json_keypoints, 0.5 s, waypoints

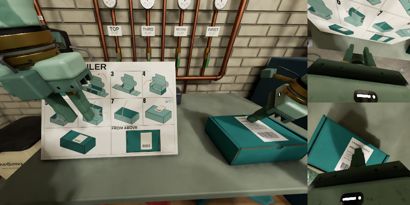R 596 -310 938, 40 20 -89, 76 -61 21, 0. L 450 187 1024, 21 -6 -98, 10 -99 8, 30. Base. Head 5 28. Camera 279 8 1155, 88 8 -47, 9 -100 0
{"right": {"points": [547.9, -334.7, 1045.1, 588.8, -304.3, 936.0, 604.1, -316.5, 940.2]}, "left": {"points": [425.1, 193.8, 1140.8, 452.9, 162.1, 1025.7, 447.9, 211.7, 1021.7]}, "base": [0.0, 0.0, 0.000], "head": [0.086, 0.489]}

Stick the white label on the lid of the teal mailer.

{"right": {"points": [532.9, -347.1, 1093.3, 573.6, -316.8, 984.1, 588.9, -329.1, 988.2]}, "left": {"points": [425.9, 193.0, 1139.8, 453.9, 161.9, 1024.6, 448.8, 211.5, 1020.8]}, "base": [-0.1, -0.1, 0.000]}
